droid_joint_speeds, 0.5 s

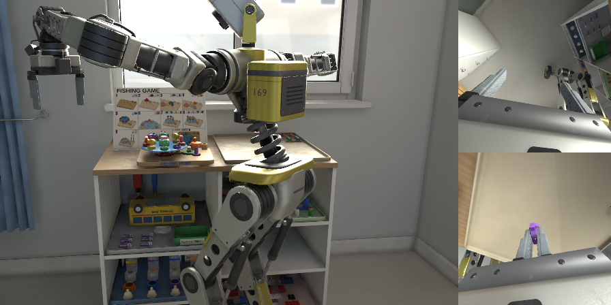R joints 66 96 -81 116 -94 76 23, 307 -441 865, 0 0 -100, -3 -100 0, 11. L joints 31 105 -15 108 107 -101 13, 309 465 1060, 0 0 -100, 0 -100 0, 110. Torso joints 385. Base. Camera -706 1015 1197, 61 -76 -24, -78 -63 1

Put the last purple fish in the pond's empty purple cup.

[0.28, -0.80, -0.03, 0.17, -0.11, 0.38, -0.29, 1.00, 0.00, 0.00, -0.01, 0.00, 0.00, 0.00, 0.00, 0.00, 0.001, 0.000, 0.000, 0.000]
